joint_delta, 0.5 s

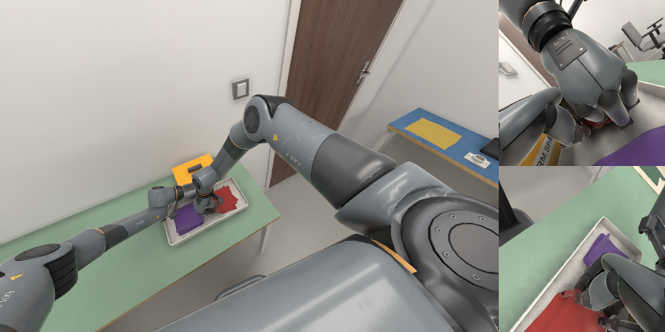R joints 93 11 -144 70 -21 22 106, 480 5 32, 11 -43 -90, -15 89 -44, 0, tips 14 38 124, 24 53 124, 6 52 124, -14 42 57. L joints 48 32 -93 53 2 38 50, 557 7 33, 7 -43 -90, -15 89 -43, 0, tips 17 -36 123, 24 -53 126, 6 -51 124, -13 -42 57. Torso joints 768. Base. Camera 121 -27 737, 59 -23 -78, -36 -93 0

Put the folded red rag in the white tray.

R492510530492433517548521t503491500i501512501m500512501r500498509 L501514502517497497503520t500507501i501489499m500486501r500503509 T502 B500500500
